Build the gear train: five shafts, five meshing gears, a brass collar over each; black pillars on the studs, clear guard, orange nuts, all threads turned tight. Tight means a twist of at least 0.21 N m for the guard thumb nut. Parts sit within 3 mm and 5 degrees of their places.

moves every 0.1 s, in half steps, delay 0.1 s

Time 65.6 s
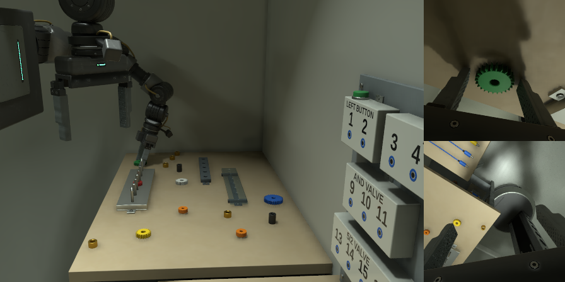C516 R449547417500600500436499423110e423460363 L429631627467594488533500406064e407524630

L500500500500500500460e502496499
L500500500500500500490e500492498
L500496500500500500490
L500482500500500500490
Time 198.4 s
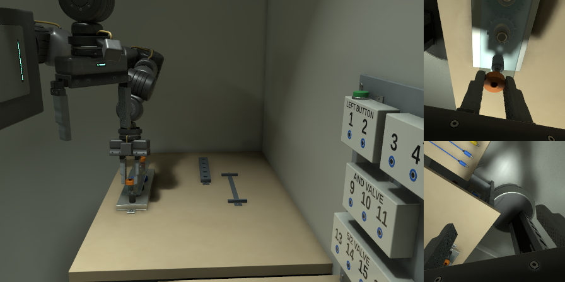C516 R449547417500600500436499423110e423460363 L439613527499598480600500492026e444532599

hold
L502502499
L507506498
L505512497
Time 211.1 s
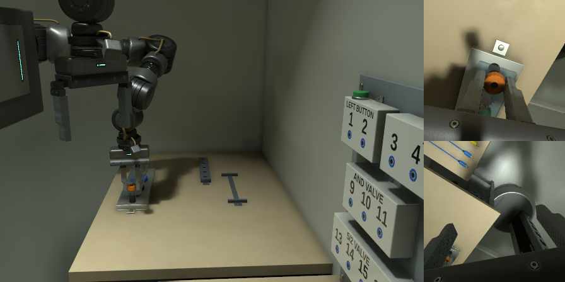C516 R449547417500600500436500423110e423460363 L440618526500600500400500494026e457522578

L498502501500620500500
L498502501500620500500
L500502502500620500500
L500502502500618500500e501496496
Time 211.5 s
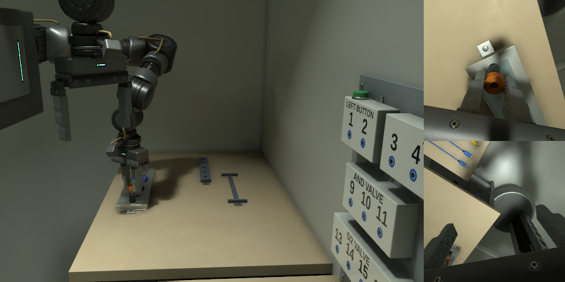C516 R449547417500600500436500423110e423460363 L440618526500600500425500566026e457522578

L500502502500620500500
L500502500500612500511
L500502500500576500500
L500502500500534500500
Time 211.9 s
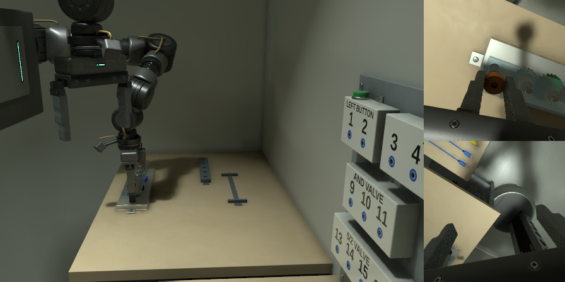C516 R449547417500600500436500423110e423460363 L440618526500600500490500599027e458521577

hold
L500500500500494500500
L498498500500456500500
L500498500500416500500e500498500
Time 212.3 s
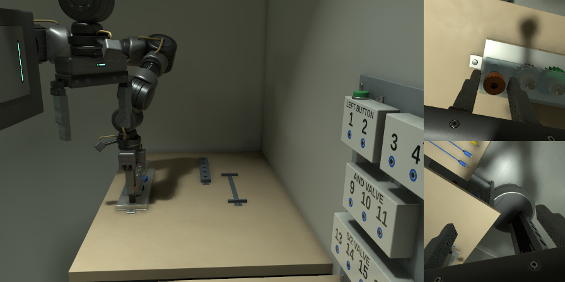C516 R449547417500600500436500423110e423460363 L440618526500600500494500600037e458522577

L500500500500388500500
L500500500500382500500
L500500500500382500500
L500500500500380500500e500498500
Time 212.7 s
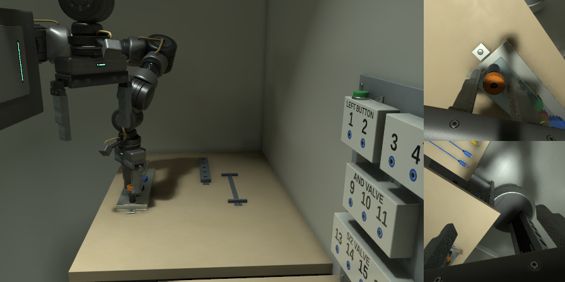C516 R449547417500600500436500423110e423460363 L440618526500600500431500572037e457522578

L500500500500380500500
L500500500500380500500
L500500500500380500500
L500500500500380500500e500500500
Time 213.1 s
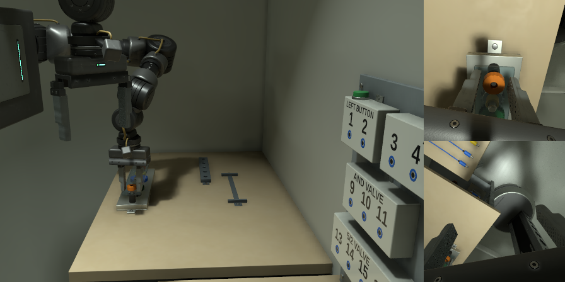C516 R449547417500600500436500423110e423460363 L440618526500600500400500503037e457522578

L500500500500382500500
L500500500500382500500
L500498500500382500500
L500498500500380500500
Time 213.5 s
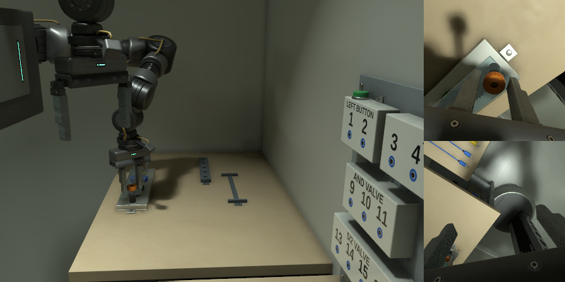C516 R449547417500600500436500423110e423460363 L440618526500600500427500432037e457522578

L498500501502380500500e501500494
L498502501502380500500
L500500500500380500500
L500500500500380500500
